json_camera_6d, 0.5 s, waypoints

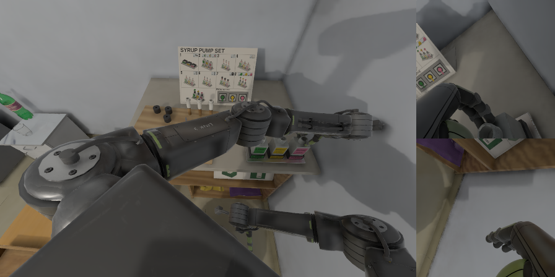R 195 398 622, 23 95 23, 59 -32 74, 96, tips 15 -12 123, 21 106 124, 4 106 125, -13 107 122, -28 104 102. L 391 3 623, 0 61 79, 9 79 -61, 27, tips 15 -25 125, 24 -67 125, 6 -68 125, -10 -43 56, -22 -41 51. Base. Head 37 53. Camera 1423, 0 -60 -80
{"right": {"position": [0.195, 0.398, 0.622], "rotation": [-0.777, 0.037, 0.628, 0.586, -0.322, 0.743], "gripper": 0.096, "thumb": [0.015, -0.012, 0.123], "index": [0.021, 0.106, 0.124], "middle": [0.004, 0.106, 0.125], "ring": [-0.013, 0.107, 0.122], "little": [-0.028, 0.104, 0.102]}, "left": {"position": [0.391, 0.003, 0.623], "rotation": [0.996, -0.069, 0.058, 0.091, 0.790, -0.607], "gripper": 0.027, "thumb": [0.015, -0.025, 0.125], "index": [0.024, -0.067, 0.125], "middle": [0.006, -0.068, 0.125], "ring": [-0.010, -0.043, 0.056], "little": [-0.022, -0.041, 0.051]}, "base": [0.000, 0.000, 0.000], "head": [0.653, 0.929]}

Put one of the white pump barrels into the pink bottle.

{"right": {"position": [0.195, 0.398, 0.621], "rotation": [-0.776, 0.038, 0.629, 0.586, -0.322, 0.743], "gripper": 0.096, "thumb": [0.015, -0.012, 0.123], "index": [0.021, 0.106, 0.124], "middle": [0.004, 0.106, 0.125], "ring": [-0.013, 0.107, 0.122], "little": [-0.028, 0.104, 0.102]}, "left": {"position": [0.364, -0.032, 0.605], "rotation": [0.999, -0.031, 0.021, 0.037, 0.793, -0.608], "gripper": 0.039, "thumb": [0.015, -0.020, 0.125], "index": [0.024, -0.073, 0.125], "middle": [0.006, -0.074, 0.125], "ring": [-0.010, -0.040, 0.065], "little": [-0.021, -0.040, 0.058]}, "base": [0.000, 0.000, 0.000], "head": [0.652, 0.929]}
